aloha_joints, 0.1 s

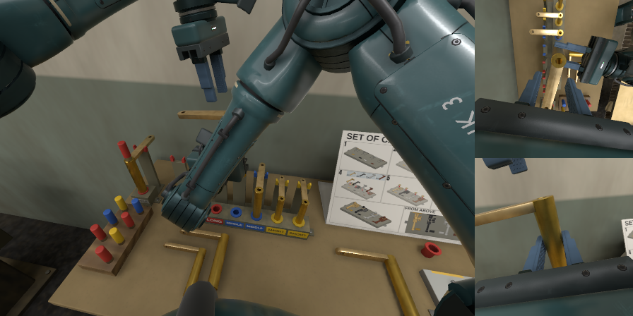R joints 124 -15 -137 110 59 -107 -38, 493 -70 315, 86 -50 0, -50 -85 18, 28. L joints 112 -1 -84 47 112 -104 113, 516 -35 420, -8 -17 -98, -86 51 -2, 40. Torso joints 483. Base. Camera 115 -13 571, 76 -13 -64, -16 -99 0
[1.951, -0.011, -1.469, 0.820, 1.962, -1.811, 1.964, 0.37, 2.171, -0.258, -2.384, 1.920, 1.032, -1.868, -0.668, 0.26, 0.483, 0.000, 0.000, 0.000]

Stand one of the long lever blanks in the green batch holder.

[1.953, -0.013, -1.469, 0.825, 1.962, -1.810, 1.970, 0.37, 2.174, -0.255, -2.383, 1.928, 1.029, -1.876, -0.658, 0.00, 0.483, 0.005, 0.019, 0.035]
